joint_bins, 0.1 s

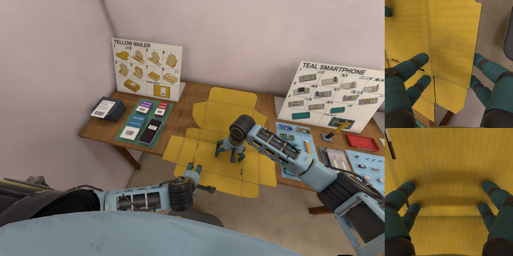R joints 44 28 -68 95 51 -89 -29, 436 -89 13, 0 0 -100, 3 100 0, 90, tips 19 -53 131, 19 53 131, -19 53 131, -19 -53 131. L joints 3 30 -69 127 -14 -85 69, 299 49 9, 50 -9 -86, -87 3 -50, 55, tips 19 36 131, 19 -35 131, -19 -35 131, -19 36 131. Torso joints 743. Base. Head 12 55. Camera 126 23 629, 56 11 -82, 21 -98 0

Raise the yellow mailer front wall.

128 128 128 128 128 128 128 198 128 128 128 128 128 128 128 128 128 128 128 128 128 128 128 128 128 128 128 123 128 128 128 128 128 128 128 128 128 128 128 128 128 128 128 128 128 128
